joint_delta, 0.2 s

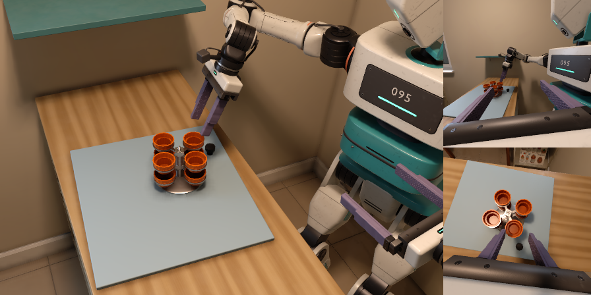R joints 82 80 -64 127 -101 97 64, 418 -380 153, 34 -14 -93, -35 -94 1, 64. L joints 39 35 -11 98 -50 90 -44, 402 105 283, -25 -97 -7, -96 24 14, 128. Torso joints 311. Camera 1064 321 901, -54 -52 -66, -72 69 5

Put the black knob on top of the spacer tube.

R477523492481555497449484 L500500500499500500500500
